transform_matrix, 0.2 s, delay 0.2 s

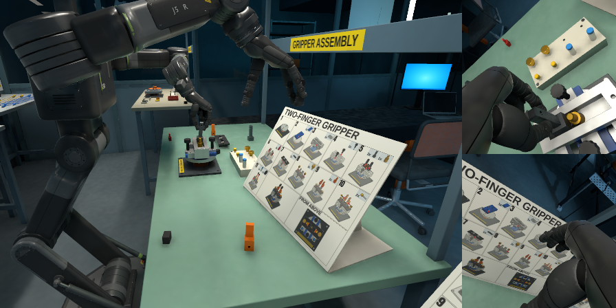R 510 -420 329, 0 0 -100, 100 0 0, 96, tips 15 -12 123, 21 106 124, 4 106 125, -13 107 122, -28 104 102. L 388 27 157, -10 2 -99, -100 -1 10, 2, tips 17 -35 124, 17 -59 125, 7 -45 62, -10 -43 56, -22 -42 51. Base. Camera 303 -995 429, 18 92 -35, 98 -20 0
right matrix: -0.001 1.000 0.000 0.510 1.000 0.001 0.001 -0.420 0.001 0.000 -1.000 0.329; gripper: 0.096; thumb: 0.015 -0.012 0.123; index: 0.021 0.106 0.124; middle: 0.004 0.106 0.125; ring: -0.013 0.107 0.122; little: -0.028 0.104 0.102
left matrix: 0.009 -0.995 -0.098 0.388 -1.000 -0.011 0.021 0.027 -0.022 0.097 -0.995 0.157; gripper: 0.002; thumb: 0.017 -0.035 0.124; index: 0.017 -0.059 0.125; middle: 0.007 -0.045 0.062; ring: -0.010 -0.043 0.056; little: -0.022 -0.042 0.051
base: 0.000 0.000 0.000

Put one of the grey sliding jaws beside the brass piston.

right matrix: 0.000 1.000 0.002 0.510 1.000 0.000 0.000 -0.420 0.000 0.002 -1.000 0.329
left matrix: 0.010 -0.999 -0.044 0.385 -1.000 -0.012 0.029 0.028 -0.029 0.043 -0.999 0.155; gripper: 0.000; thumb: 0.020 -0.049 0.119; index: 0.018 -0.044 0.119; little: -0.021 -0.041 0.051
